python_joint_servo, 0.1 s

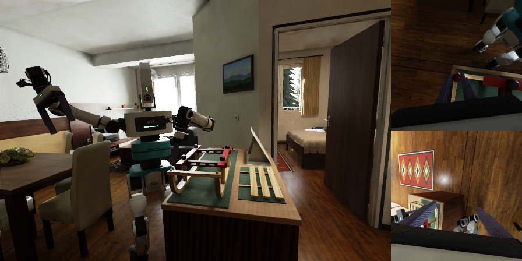R joints -5 115 32 80 -49 100 -129, 407 -436 445, 26 32 -91, -60 -69 -41, 128. L joints 86 19 -69 74 -83 99 124, 507 37 225, -13 -29 -95, -93 37 1, 24. Torso joints 389. Base. Camera 1387 -187 504, -92 38 -14, 39 92 -5
right.servo_j([-0.081, 2.004, 0.557, 1.399, -0.861, 1.753, -2.253])
right.gripper.move(0.128)
left.servo_j([1.504, 0.338, -1.200, 1.286, -1.452, 1.722, 2.169])
left.gripper.move(0.024)
torso.move(0.389)
base.move(0.000, 0.000, 0.000)

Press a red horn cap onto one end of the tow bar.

right.servo_j([-0.082, 2.004, 0.557, 1.398, -0.859, 1.753, -2.254])
left.servo_j([1.509, 0.315, -1.203, 1.256, -1.463, 1.710, 2.171])
left.gripper.move(0.000)
